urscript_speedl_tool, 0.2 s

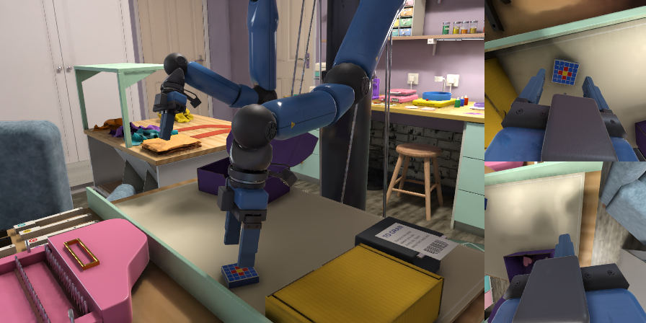R -233 246 1107, -14 86 -49, -77 21 60, 0. L -18 353 627, -15 99 -5, -31 0 95, 75. Base. Camera 423, -1 29 96, 100 3 0

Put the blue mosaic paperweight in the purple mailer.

speedl(in_tool([0.000, 0.000, 0.000, 0.00, 0.00, 0.00]), a=5) # right
rq_move(254) # right
speedl(in_tool([0.000, 0.000, 0.000, 0.00, 0.00, 0.00]), a=5) # left
rq_move(51) # left
set_base([0.000, 0.000, 0.00])
